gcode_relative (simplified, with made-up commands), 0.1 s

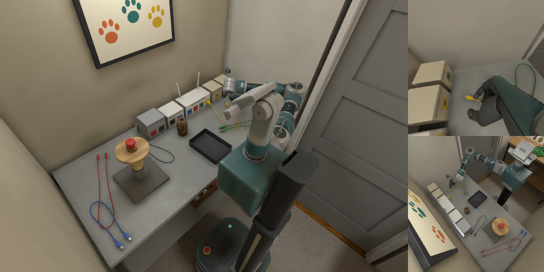R 533 -446 106, 62 -4 -78, -40 -88 -27, 13, tips 15 27 125, 15 67 125, 7 43 74, -10 40 66, -21 39 60. Base. Camera -170 475 961, 48 -49 -73, -70 -71 2

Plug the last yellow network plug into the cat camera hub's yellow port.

G91 G1 X-0.3 Y-2.3 Z-9.9 A-3.5 B1.5 C-1.5 S13.2
